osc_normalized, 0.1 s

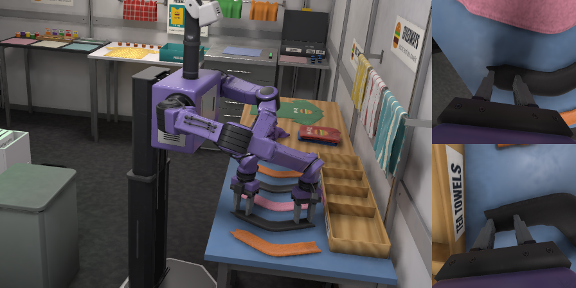R 555 -165 825, 0 0 -100, -85 -52 0, 42. L 336 -184 825, 0 0 -100, 93 -36 0, 42. Base. Camera 637 -1746 1709, -24 90 -37, 96 28 6

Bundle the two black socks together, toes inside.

[0.000, -0.002, -0.008, 0.000, 0.000, 0.000, 0.11, 0.000, -0.001, -0.007, 0.000, 0.000, 0.000, 0.11, 0.000, 0.000, 0.000]
